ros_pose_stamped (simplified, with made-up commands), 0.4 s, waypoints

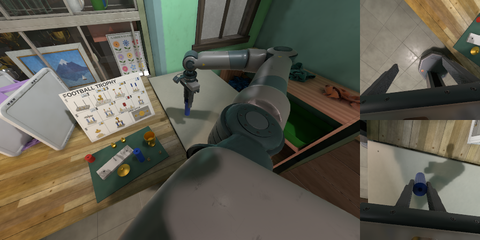R 375 -549 212, 0 0 -100, 89 -45 0, 35. L 410 365 396, 0 0 -100, 37 -93 0, 128. Base. Head -55 50. Camera 98 -64 714, 37 -53 -76, -82 -57 0
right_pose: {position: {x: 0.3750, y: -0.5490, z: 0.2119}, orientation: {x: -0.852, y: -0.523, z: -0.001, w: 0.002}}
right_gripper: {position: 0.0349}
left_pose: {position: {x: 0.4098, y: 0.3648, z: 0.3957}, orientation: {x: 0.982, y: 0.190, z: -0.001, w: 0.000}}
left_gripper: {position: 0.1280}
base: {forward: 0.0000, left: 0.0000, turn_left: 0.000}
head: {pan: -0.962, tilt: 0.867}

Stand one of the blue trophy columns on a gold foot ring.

right_pose: {position: {x: 0.2462, y: -0.6753, z: 0.2661}, orientation: {x: -0.852, y: -0.523, z: 0.003, w: 0.002}}
right_gripper: {position: 0.0249}
left_pose: {position: {x: 0.4099, y: 0.3649, z: 0.3956}, orientation: {x: 0.982, y: 0.190, z: -0.001, w: 0.000}}
base: {forward: 0.0000, left: 0.0001, turn_left: 0.000}
